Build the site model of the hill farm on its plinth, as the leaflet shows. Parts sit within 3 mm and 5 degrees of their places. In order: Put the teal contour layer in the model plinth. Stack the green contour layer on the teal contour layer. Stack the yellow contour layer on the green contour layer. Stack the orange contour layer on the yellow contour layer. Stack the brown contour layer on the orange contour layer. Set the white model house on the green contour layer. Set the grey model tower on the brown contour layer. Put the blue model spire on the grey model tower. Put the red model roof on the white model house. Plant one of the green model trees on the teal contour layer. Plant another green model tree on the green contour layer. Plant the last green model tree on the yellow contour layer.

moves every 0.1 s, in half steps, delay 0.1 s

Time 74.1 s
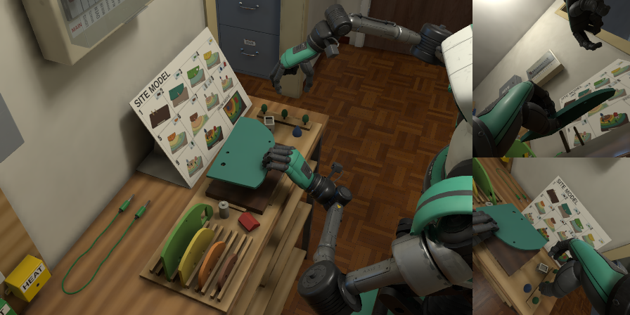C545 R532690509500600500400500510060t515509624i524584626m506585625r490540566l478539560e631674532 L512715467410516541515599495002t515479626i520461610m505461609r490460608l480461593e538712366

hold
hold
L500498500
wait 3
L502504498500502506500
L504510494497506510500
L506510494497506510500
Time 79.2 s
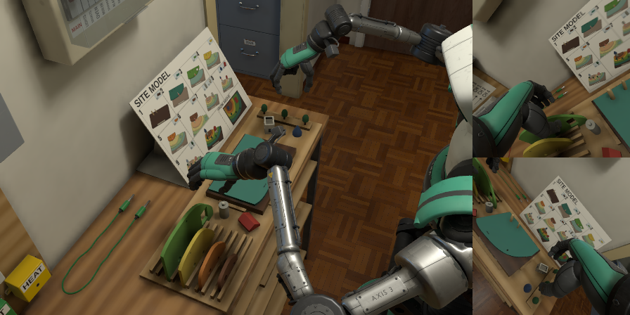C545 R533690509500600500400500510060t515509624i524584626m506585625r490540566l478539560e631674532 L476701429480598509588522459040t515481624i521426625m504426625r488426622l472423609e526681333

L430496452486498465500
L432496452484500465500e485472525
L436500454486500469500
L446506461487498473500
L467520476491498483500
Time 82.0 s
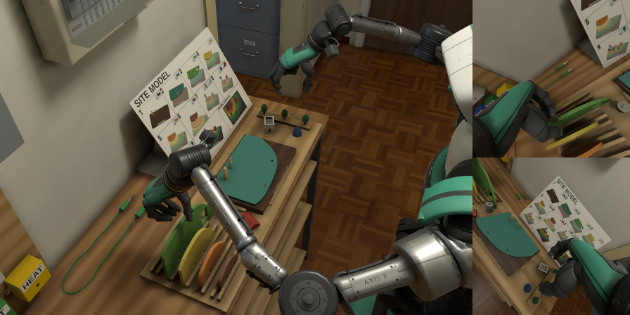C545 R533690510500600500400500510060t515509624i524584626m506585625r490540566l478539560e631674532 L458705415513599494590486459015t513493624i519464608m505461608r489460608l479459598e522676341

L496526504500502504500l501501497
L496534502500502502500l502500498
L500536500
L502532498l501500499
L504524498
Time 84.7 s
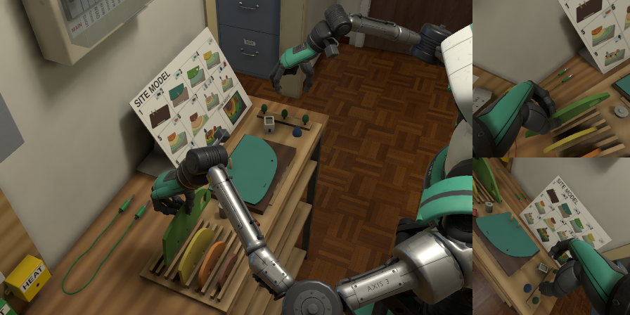C545 R533690510500600500400500510060t515509624i524584626m506585625r490540566l478539560e631674532 L463700419496600501591504458002t514477626i520461610m505460608r489459609l481461594e524676335

L550466533514498533500
L548470535516498535500
L548480537516500535500i500505497m501502499
L548490537516500535500i500508495m501503499r500500499
L548500541516500535500m501505498r500501498
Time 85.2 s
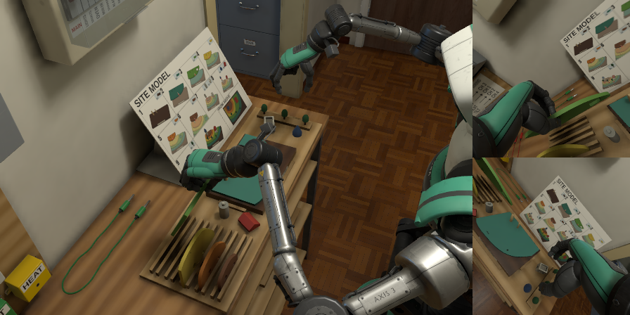C545 R533690510500600500400500510060t515509624i524584626m506585625r490540566l478539560e631675532 L474694428468594513586535462002t515477626i520460610m505460608r489460609l481461594e527678331

L546506543516500535500m501506497r500500499
L546512545516500535500i499509493m501507496
L546516545516500535500i499509492m500508495r500500501e505536524
L544516544516500535500e504538528
L544516544516500535500e506542534
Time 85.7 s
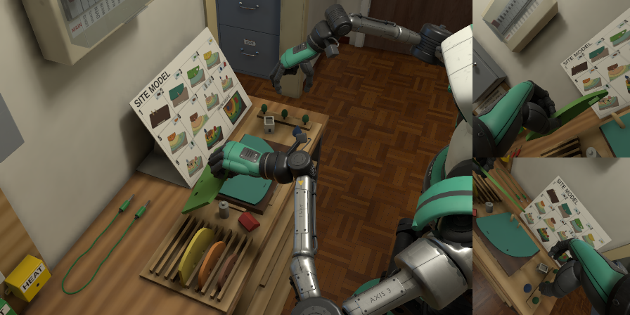C545 R532690509500600500400500510060t515509624i524584626m506585625r490540566l478539560e631674532 L485696440440576526569566470002t516478626i520461610m505461609r490460608l481461594e528687334

L544522546516500535500e508548540
L543524548516500537500i499507495m500501497e512548545
L545530551516500537500i499508493m500501496e513548551
L545534553518502535500e517546557
L545542555518502535500i500509492m501504495e519546563
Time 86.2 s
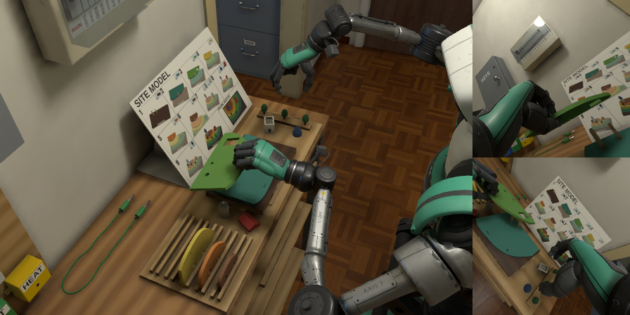C545 R533690509500600500400500510060t515509624i524584626m506585625r490540566l478539560e631674532 L496702454420548536544588482002t515477626i520461610m505459608r490460608l481461594e530699346

L543544556516500535500m501506495
L539544552514500533500i500509492m501508494
L534538544512500529500
L524534529509502519500i499505496m500503499
L511528513504502508500i499508495m500503499
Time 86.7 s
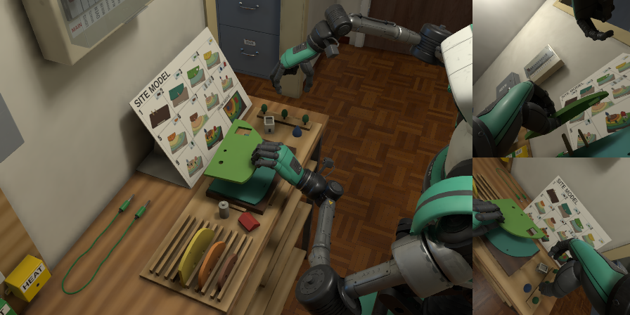C545 R533690510500600500400500510060t515509624i524584626m506585625r490540566l478539560e631674532 L506712467410518540517598494002t515477626i520461610m505460608r490461608l481461594e536711363

L504518502m500504498
L500506500i498508494m499506497
Li498509493m499507495
L500498500i498509491m500508494
hold
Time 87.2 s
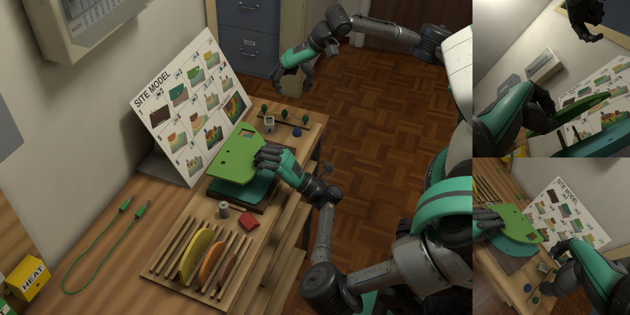C545 R533690509500600500400500510060t515509624i524584626m506585625r490540566l478539560e631674532 L507715469410516541516599495002t515477626i520461610m505460609r490460608l481461594e538712366

hold
L502504498500500504500
L504508496500502506500
L506508494
L506508494498502504500
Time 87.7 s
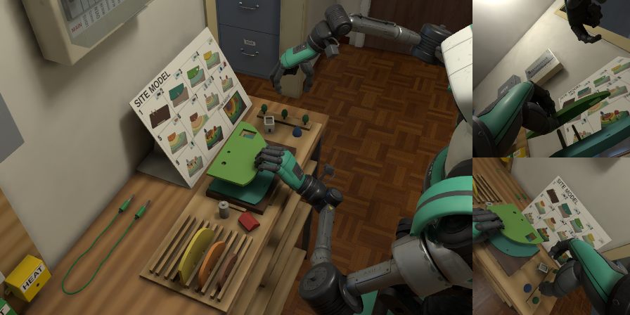C545 R533690510500600500400500510060t515509624i524584626m506585625r490540566l478539560e631675532 L507717468410514542513599494002t515478626i520461610m505460609r490460608l481461594e538713365

L504508496
L500508498500502502500
L500508500
L500510500500500500500
L500510500498500498500
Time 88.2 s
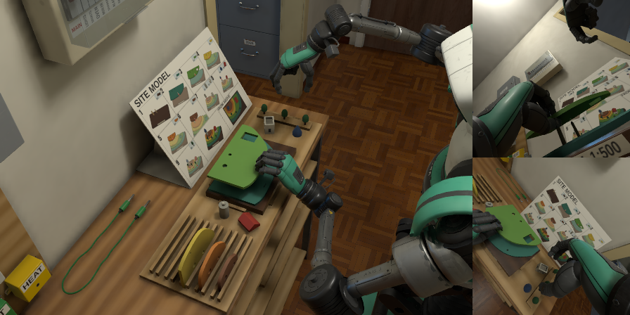C545 R533690510500600500400500510060t515509624i524584626m506585625r490540566l478539560e631674532 L508719468411513543512599494002t515478626i520461610m505460609r490460608l481461594e539713365

L500510500498500496500e498496502
L500514500498500494500
L498516500496500492500
L498518500496500492500
L498514500496500494500
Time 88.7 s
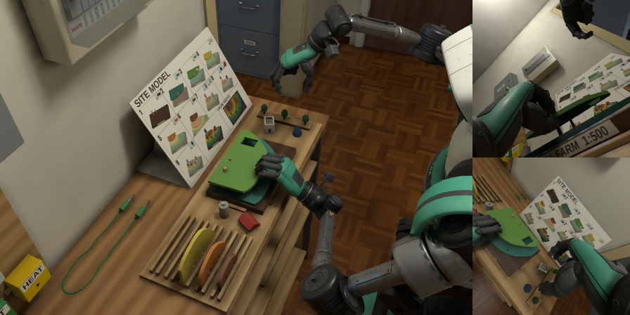C545 R533690510500600500400500510060t515509624i524584626m506585625r490540566l478539560e631674532 L507723468411519542517598491002t515478626i520461610m505460609r490460608l481461594e539713365

L500510500
L500504500
hold
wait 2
L506498496t501486498i500502499m500501500
L512498493t499500500i500501500m500501500
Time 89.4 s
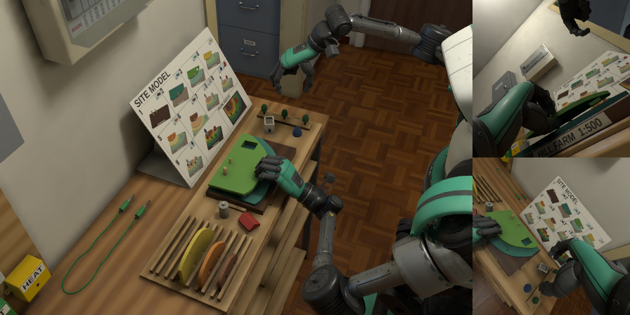C545 R533690510500600500400500510060t515509624i524584626m506585625r490540566l478539560e631674532 L507725468412522542519598490002t515478626i520461610m505460609r490460608l481461594e539714365

L519500491t500501500i500499500m500499500r500499500l500499500
L523498491500500498500t500502500i500499500m500499499r500498500l499498501
L521498491t500502499i500498500m500498499r500497501l499498501
L517498491t500502499i501496502m500496502r500495502l498497502
L517498491t500504498i502480510m500486509r500483508l495482511
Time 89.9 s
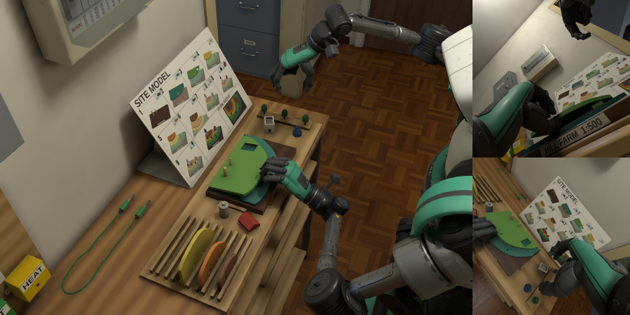C545 R533690509500600500400500510060t515509624i524584626m506585625r490540566l478539560e631674532 L511725466412522542520597490007t515481626i520459611m505459609r490459608l480460594e540715363

L517496491498500498500i502475512m500481511r499478509l494474513
L511480487495500490500t500501498i500477509m499477511r499481508l495474511
L501464480491498481500t500498500i499485506m499482508r499486505e484484471
L489456473487498473500i499492503m499487505r499489504l500491501e478476461
L478456465486500467500t500498501i500495502r499492502l500493501e479472453
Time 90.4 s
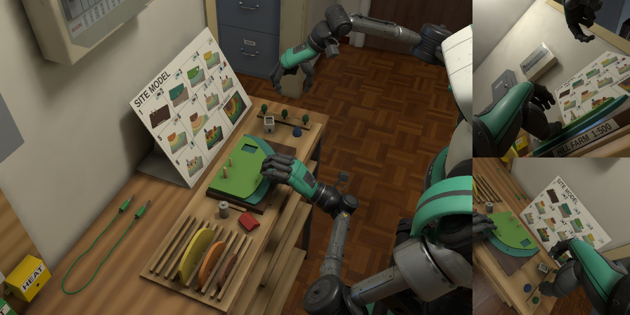C545 R533690510500600500400500510060t515509624i524584626m506585625r490540566l478539560e631674532 L514720462414533540530594485037t515483624i521430624m504431624r489433620l473430609e538712356

L466462460486500467500t500498500r499495501e479468447
L456468458486500467500m500498500e479464449
L452472455484498465500l500499500e481460449
L450472455484498465500r500499500e483458453
L450474455484500465500e484454455
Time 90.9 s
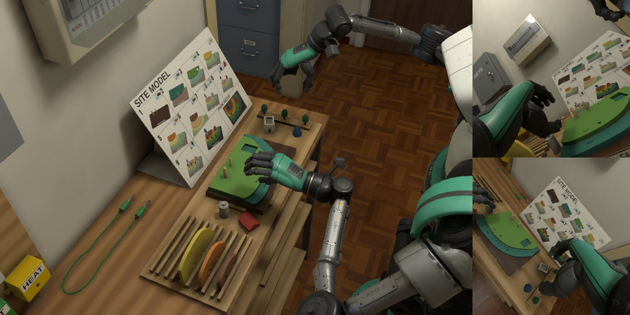C545 R533690509500600500400500510060t515509624i524584626m506585625r490540566l478539560e631674532 L506713451428561534555580474039t515481624i521427625m504426625r488426621l473424610e534705345

L448476453484500465500e484452457
L448478453484498465500e486450459
L449482451484498465500
L447482449486500465500
L447486445486500465500
